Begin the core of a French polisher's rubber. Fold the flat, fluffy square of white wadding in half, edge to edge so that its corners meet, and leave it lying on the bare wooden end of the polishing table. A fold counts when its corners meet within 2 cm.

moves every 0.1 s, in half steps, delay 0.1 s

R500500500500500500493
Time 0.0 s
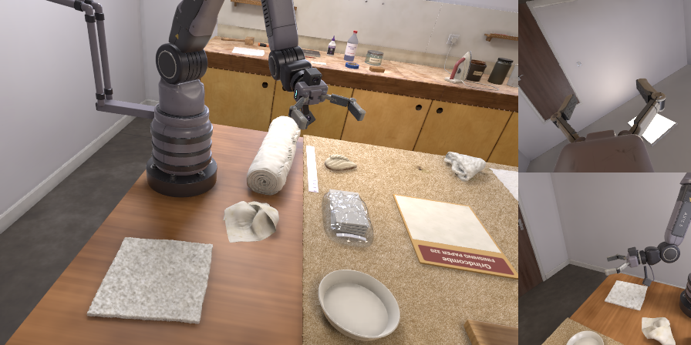C531 R534545375536520409593489534092

R492512500508512500500
R479530501521528499487
R467550500536546492500
R457562501547562486491
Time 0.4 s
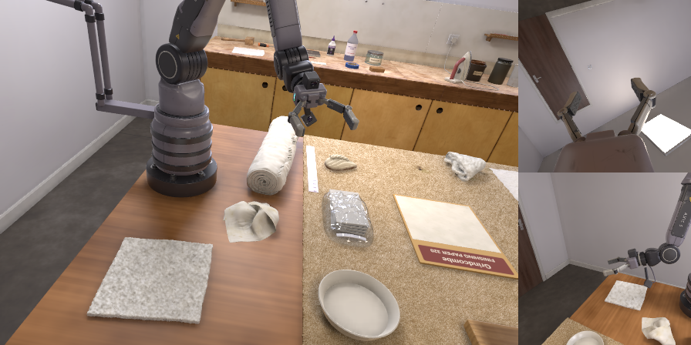C531 R529553374514537408598481507077

R455570504555572477500
R454574507559576467489
R453572505560580459500
R453572505557582453489
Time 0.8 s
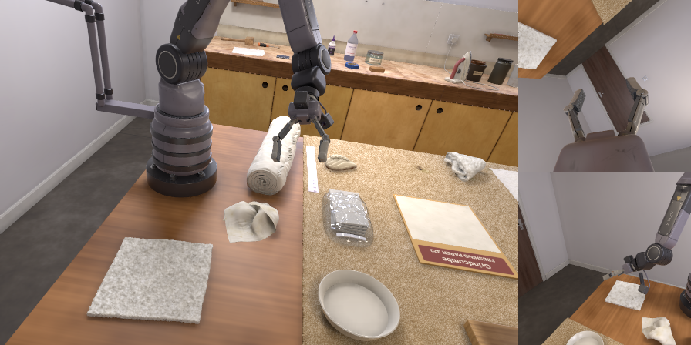C531 R521566375485569429582469452064

R454572507553584448500
R457572507551588443490
R459572505545592442500
R460570504539596445490
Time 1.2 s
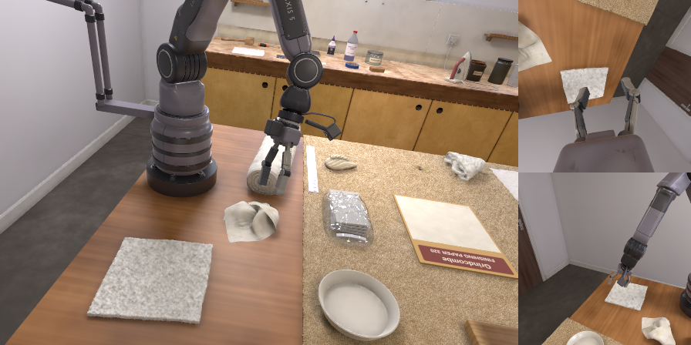C531 R512582376487595470521473406051

R462570503532596449500
R464566503523594457500
R467562503517590465493
R470560500512584475500
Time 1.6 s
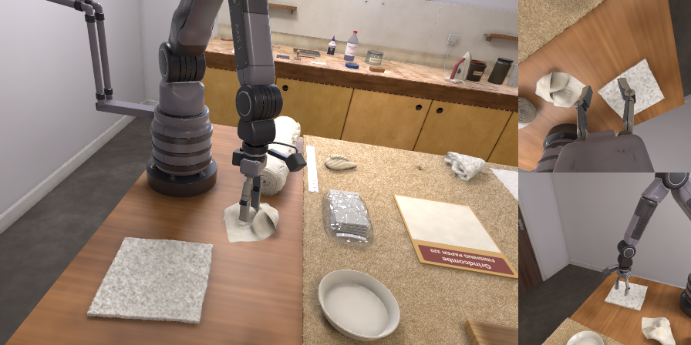C531 R504596376508599490449495414041

R470558497508578482489
R469562496490570493500
R466568496473564506489
R469570493474564513500
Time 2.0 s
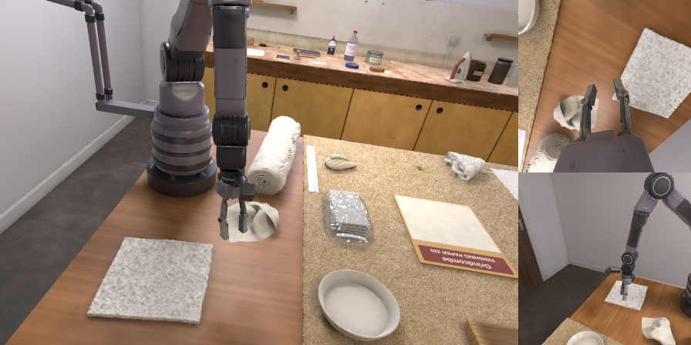C531 R497610376506598479412495452026

R468570492482568516500
R475560490488560514500
R483548491490548512500
R490528493494530508500
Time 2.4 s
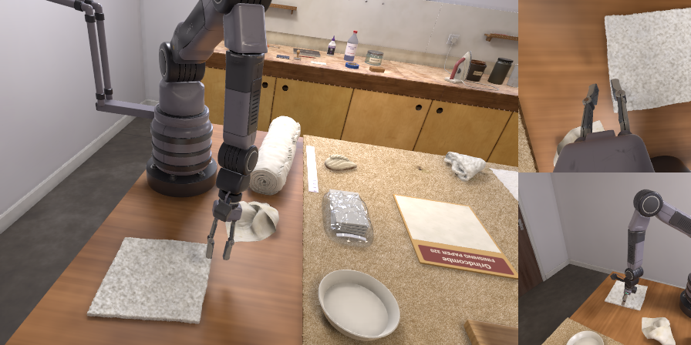C531 R491623374485594471402482495023

hold
hold
hold
hold
R495516494
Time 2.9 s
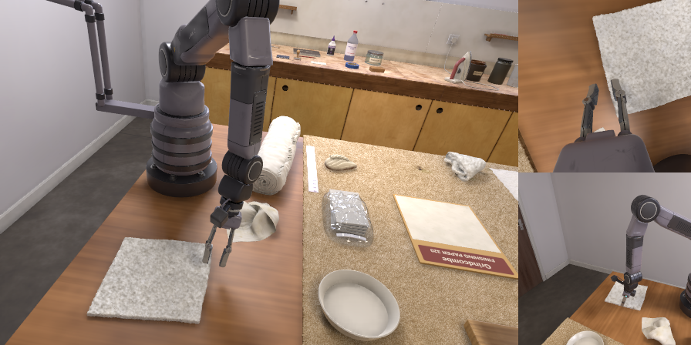C531 R491624373482594471402481500023

R488532490
R488536487
R491532487
R493522493
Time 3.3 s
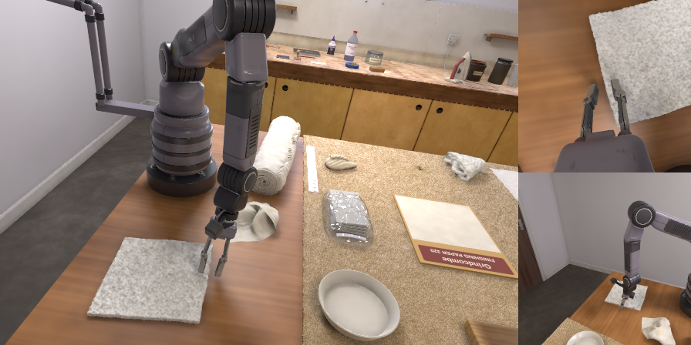C531 R489631371482594471402481500023

R497514497
hold
R500506500
hold
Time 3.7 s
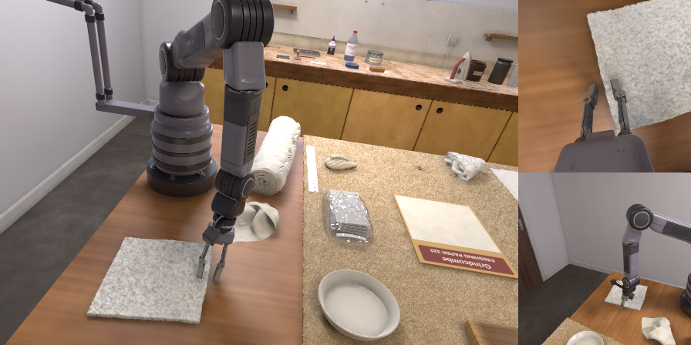C531 R488632371482594471402481500023

hold
R500506500500502503492
R500504500500502503486
R499504499500500497500
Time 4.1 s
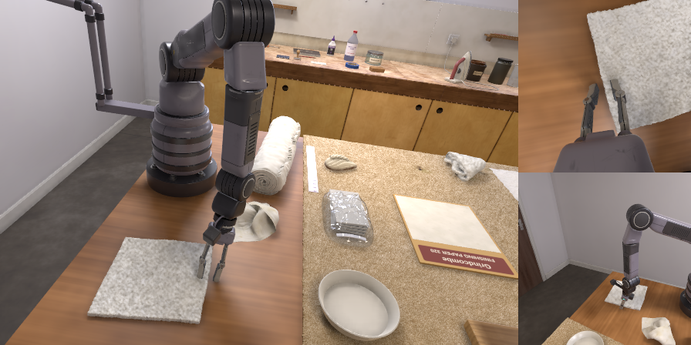C531 R489632371481594471402481500016

R497504500500500489484
R497502500501500483500
R496502501501500483500
R499502501500500489500
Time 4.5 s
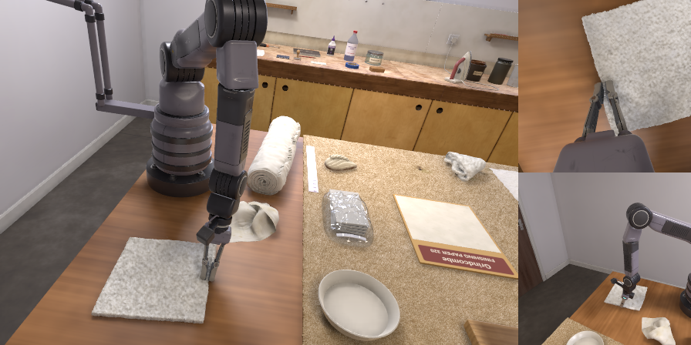C531 R488632370491595471400490500003

hold
hold
R500504500501500499500
hold
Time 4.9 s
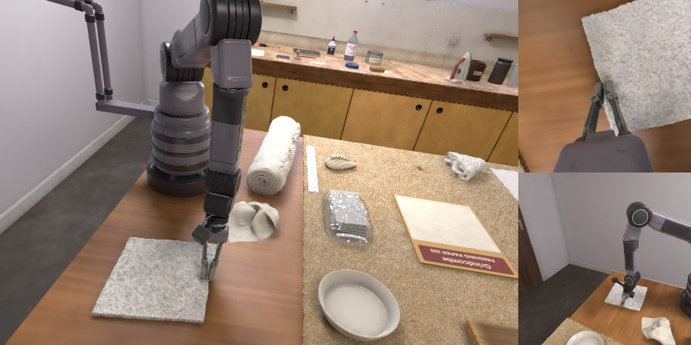C531 R488632370493595471400493500003

hold
R499500501
R496490501500500494500
R490480501499500490500
R479472498499500487500
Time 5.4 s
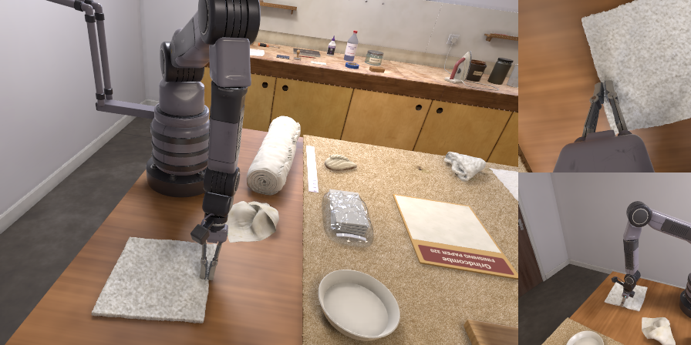C531 R487631370496596471400495500003

R466468499501500486500
R449468501501500483500
R432470500501500480500
R416476501501500480500
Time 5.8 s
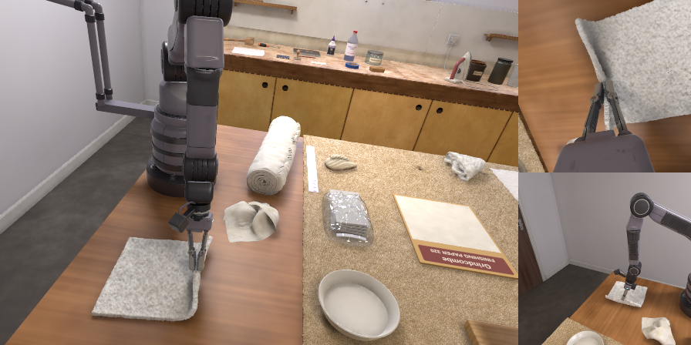C531 R478624370507595471400507500003

R404484502501500477500
R398494501501500477500
R400502500501500477500
R409512499500500476500
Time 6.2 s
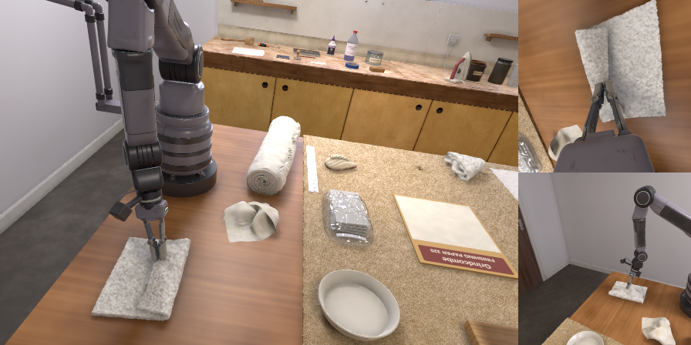C531 R458621371522593471403523501003

R422520501500500476500
R442522502500500476500
R457524501501498475500
R473524500500498473500
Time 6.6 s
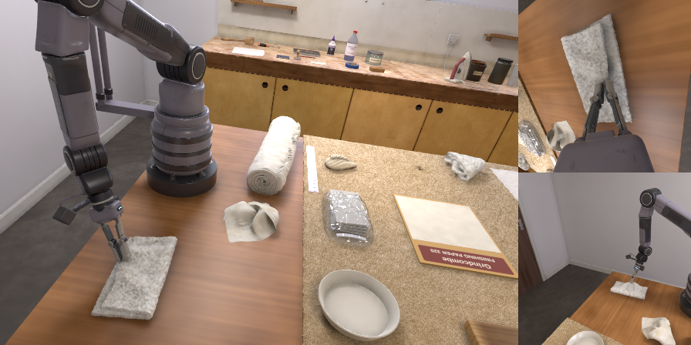C531 R442625371538588471408540501003

R484522501500500476500
R496512501499500484500
R500504500
hold
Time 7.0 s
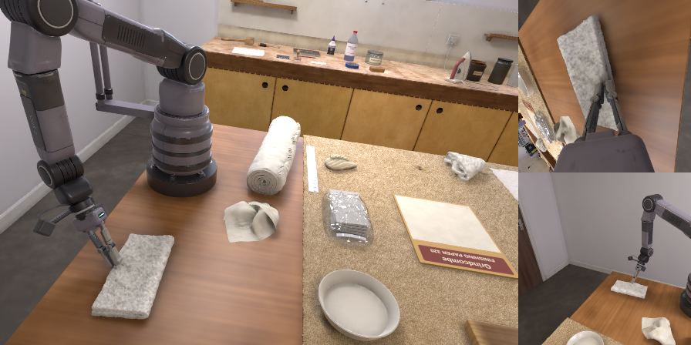C531 R439629372550581471415553500003

hold
R500500500500500500515
hold
hold
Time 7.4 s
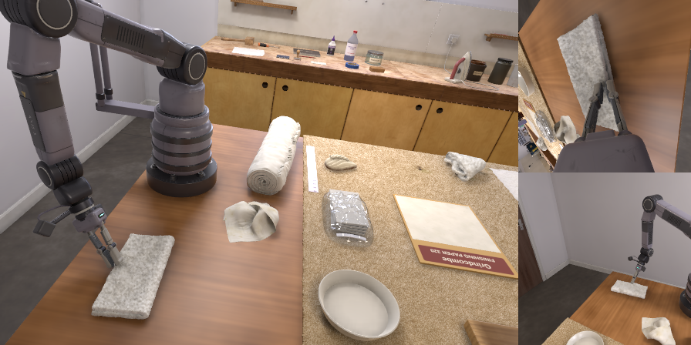C531 R439629372550581471415553500010

hold
hold
hold
R500496500500500500519
R494482505
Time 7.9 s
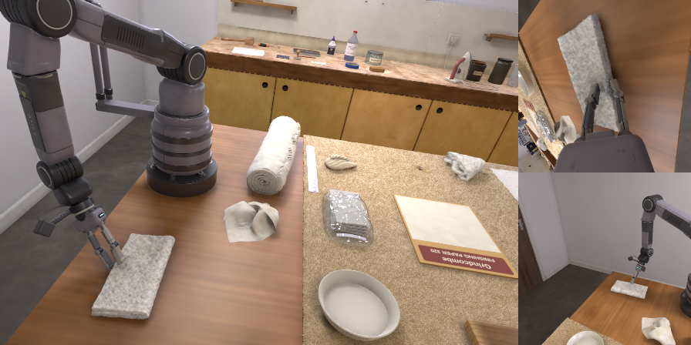C531 R439629372550581471415553500018

R487464509501500501540
R481448518501500507537
R479436527499500514540
R481426539500500524540
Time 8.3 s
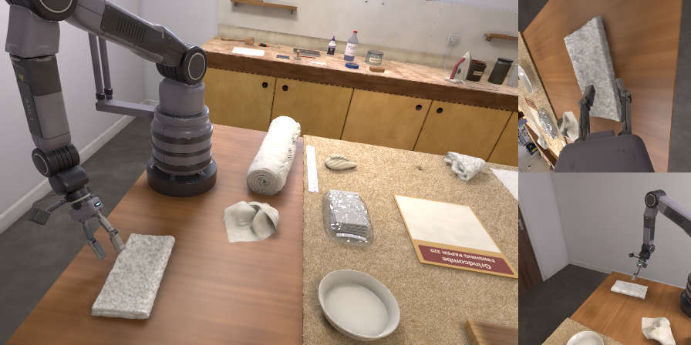C531 R436620375547583471413550500044

R485420543500500530540
R493426542499500531535
R498444537500500527500
R499470523501498516500
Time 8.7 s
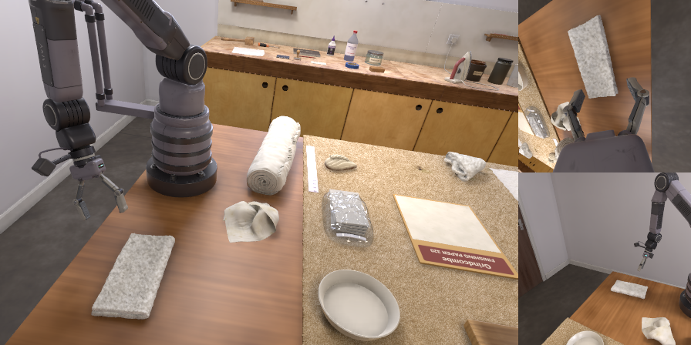C531 R434604383529591470405530501079

R500490508
hold
hold
hold
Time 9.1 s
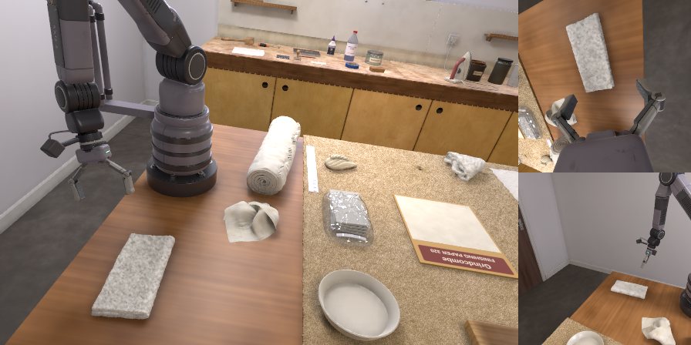C531 R434602385525592471403526500092

hold
hold
hold
hold
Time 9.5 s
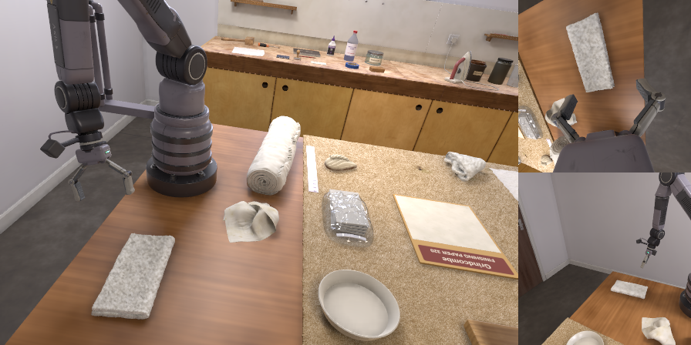C531 R434602385525592471404526500092

hold
hold
hold
hold
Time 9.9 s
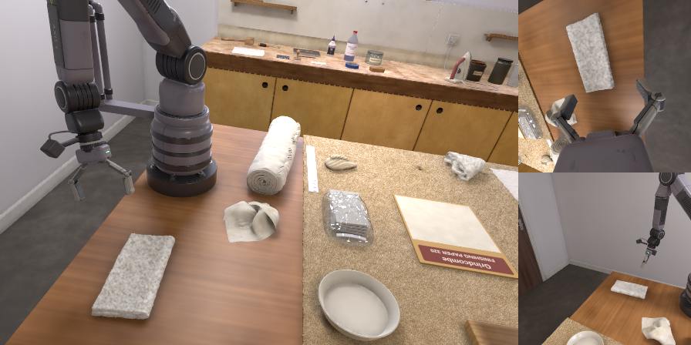C531 R434602385525592471404526500092

done
